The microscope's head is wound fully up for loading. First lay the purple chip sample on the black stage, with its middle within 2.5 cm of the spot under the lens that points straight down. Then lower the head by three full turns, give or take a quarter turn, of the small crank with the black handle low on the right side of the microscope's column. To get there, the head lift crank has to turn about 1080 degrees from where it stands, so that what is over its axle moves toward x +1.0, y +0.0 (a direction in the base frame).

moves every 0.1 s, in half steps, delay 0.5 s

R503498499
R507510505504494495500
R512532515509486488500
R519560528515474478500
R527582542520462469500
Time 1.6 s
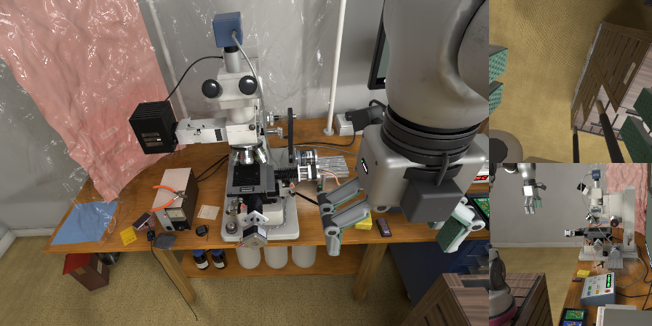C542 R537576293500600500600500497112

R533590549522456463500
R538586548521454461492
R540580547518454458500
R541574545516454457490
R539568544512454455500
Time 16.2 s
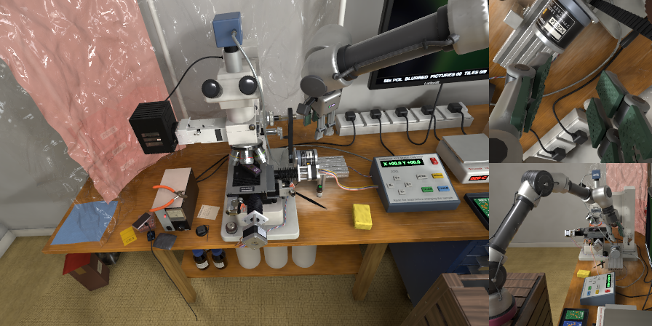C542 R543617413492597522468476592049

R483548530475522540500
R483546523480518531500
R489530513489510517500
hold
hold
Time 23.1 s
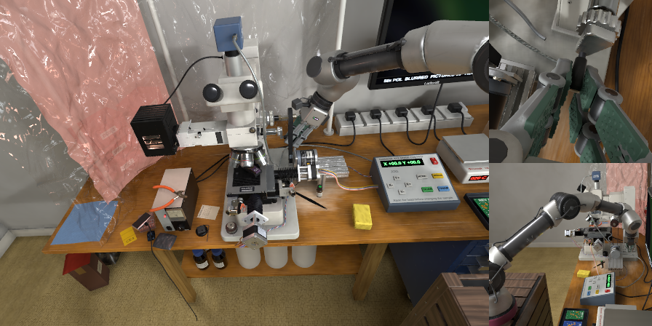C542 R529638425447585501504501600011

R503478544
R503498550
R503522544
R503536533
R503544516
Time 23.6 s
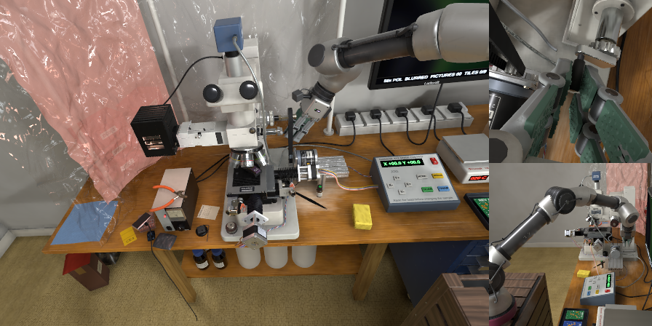C542 R529630425447585500503502600011

R502544501
R500538483
R502532467
R500516453
R500496449
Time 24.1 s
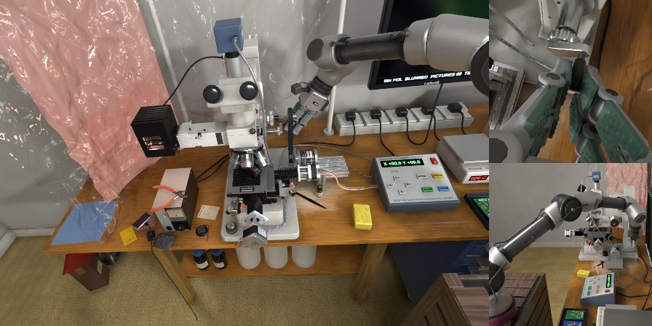C542 R529633434446584501503501600010

R500486466
R502486484
hold
hold
hold
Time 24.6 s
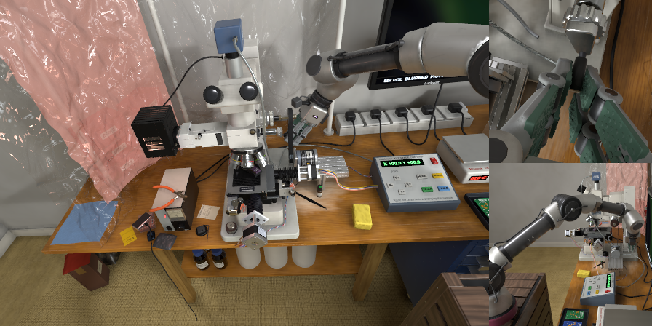C542 R529640427447585501504501600011

R501494496500500500516
hold
hold
hold
hold
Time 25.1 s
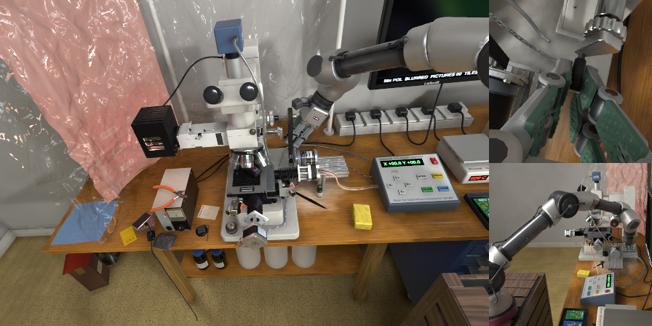C542 R529639426447585501504501600010

hold
R505496498500500500514
R516484497
R531466497500500500529
R546446491
R551430483500500500540
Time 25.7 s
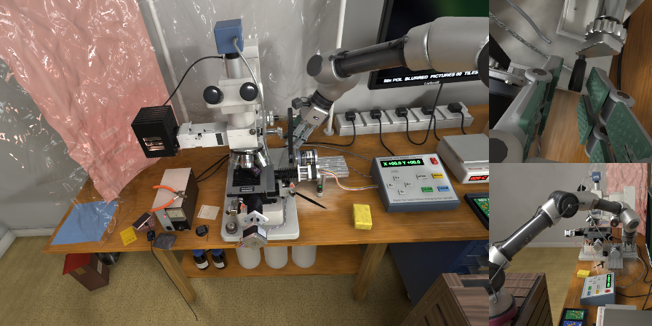C542 R529639426447585501504501600027

R546418474500500500540
R537416469500500500534
R524428470
R513446477
R505470487
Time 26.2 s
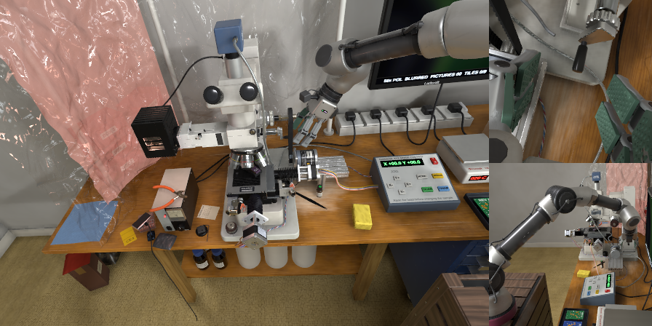C542 R537630424447585501504501600079

hold
hold
hold
hold
hold
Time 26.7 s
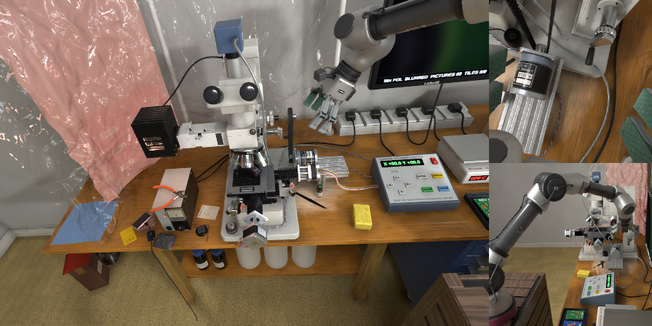C542 R543615419447585501504501600112

hold
hold
hold
hold
hold
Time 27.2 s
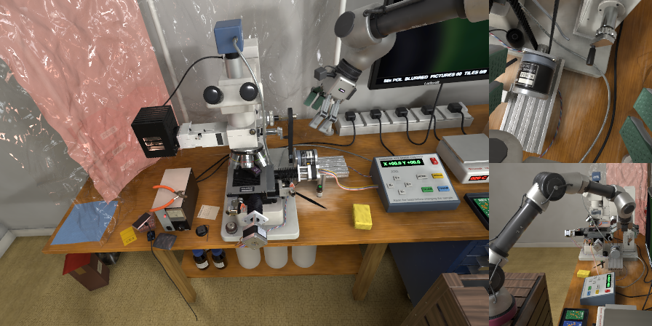C542 R543615419447585501504501600112

hold
hold
hold
hold
hold
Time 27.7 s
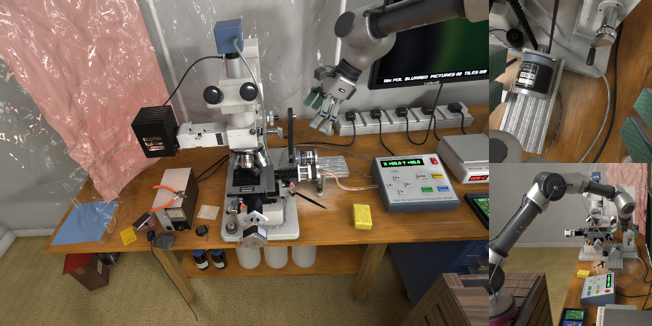C542 R543615419447585501504501600112

done
